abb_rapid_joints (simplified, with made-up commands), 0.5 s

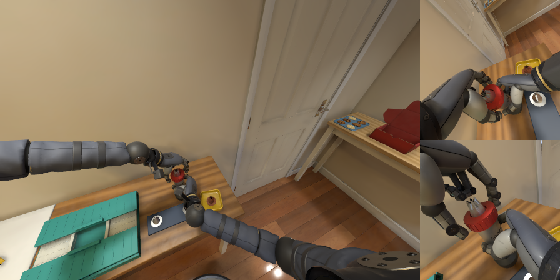R joints 16 11 -58 98 -39 -56 135, 533 55 971, 57 66 -48, 77 -64 3, 25, tips 15 26 123, 23 63 124, 7 68 125, -10 44 56, -22 41 51. L joints 101 32 -122 102 87 -26 11, 522 42 1048, 0 0 -100, -48 88 0, 67, tips 15 -6 124, 24 -87 125, 7 -88 126, -10 -40 66, -21 -39 59. Torso joints 843. Base. Camera 133 -18 1563, 74 -16 -65, -21 -98 0
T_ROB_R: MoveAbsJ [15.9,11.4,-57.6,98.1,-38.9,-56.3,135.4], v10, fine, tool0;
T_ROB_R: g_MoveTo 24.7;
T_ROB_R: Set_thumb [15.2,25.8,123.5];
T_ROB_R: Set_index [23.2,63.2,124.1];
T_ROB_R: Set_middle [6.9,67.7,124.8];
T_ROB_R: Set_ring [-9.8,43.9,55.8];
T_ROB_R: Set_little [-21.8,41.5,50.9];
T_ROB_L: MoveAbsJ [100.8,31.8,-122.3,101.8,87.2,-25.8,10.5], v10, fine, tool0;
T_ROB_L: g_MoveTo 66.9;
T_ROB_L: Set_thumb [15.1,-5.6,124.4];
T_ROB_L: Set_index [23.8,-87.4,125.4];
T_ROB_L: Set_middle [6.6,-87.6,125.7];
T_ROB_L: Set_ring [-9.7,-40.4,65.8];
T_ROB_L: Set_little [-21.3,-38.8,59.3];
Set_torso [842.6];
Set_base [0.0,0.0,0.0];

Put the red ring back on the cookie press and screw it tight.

T_ROB_R: MoveAbsJ [15.9,11.5,-57.6,98.2,-38.7,-56.4,135.3], v10, fine, tool0;
T_ROB_R: g_MoveTo 9.3;
T_ROB_R: Set_thumb [13.5,51.8,115.2];
T_ROB_R: Set_index [22.1,56.1,122.3];
T_ROB_R: Set_middle [5.9,54.0,119.2];
T_ROB_R: Set_ring [-9.9,43.1,54.9];
T_ROB_R: Set_little [-21.4,41.5,50.9];
T_ROB_L: MoveAbsJ [92.5,31.2,-111.3,110.9,46.5,-55.4,75.7], v100, fine, tool0;
T_ROB_L: g_MoveTo 66.4;
T_ROB_L: Set_thumb [15.1,-5.5,124.4];
T_ROB_L: Set_index [23.5,-87.8,125.5];
T_ROB_L: Set_middle [6.6,-87.5,125.7];
T_ROB_L: Set_ring [-9.7,-40.3,65.6];
T_ROB_L: Set_little [-21.1,-38.9,59.4];
Set_base [-0.2,0.0,0.0];
